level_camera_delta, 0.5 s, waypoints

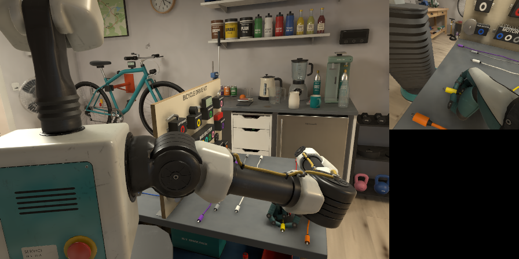R 246 563 741, -19 87 -45, -92 0 38, 3, tips 18 34 106, 19 57 108, 6 45 63, -10 43 56, -22 42 51. Base. Camera 560, -2 29 96, 100 5 0

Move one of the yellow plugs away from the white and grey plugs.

R501501500500501500515t500489500i499510500m500498508r500497507l501498507 B500500500
